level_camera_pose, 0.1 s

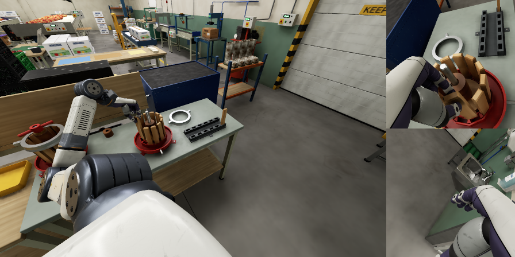R 612 100 -122, 0 100 0, 76 0 65, 96, tips 15 -12 123, 21 106 124, 4 106 125, -13 107 122, -28 104 102. L -279 417 522, 21 97 -12, -48 -1 -87, 1, tips 16 -35 124, 17 -56 125, 7 -45 63, -10 -43 56, -22 -42 51. Head 50 43. Camera 648, 0 68 74, 100 0 0
R653525220500600500576500565096t500500500i500500500m500500500r500500500l500500500 L430604381521597488452499413001t500500500i500500500m500500500r500500500l500500500 E500500

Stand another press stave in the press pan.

L431610380521597488452500412000t502485495i502515494 E499500
